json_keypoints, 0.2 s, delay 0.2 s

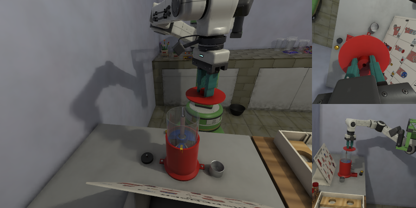R 886 155 339, -1 0 -100, 68 73 -1, 27. Base. Camera 1300 225 536, -73 -45 -51, -48 87 -7
{"arm": {"points": [886.6, 155.3, 459.0, 869.8, 137.7, 339.2, 902.0, 172.3, 338.9]}, "base": [0.0, 0.0, 0.000]}

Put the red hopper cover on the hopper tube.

{"arm": {"points": [930.7, 105.3, 446.9, 923.7, 97.3, 327.0, 937.3, 111.9, 326.9]}, "base": [0.0, -0.1, 0.000]}
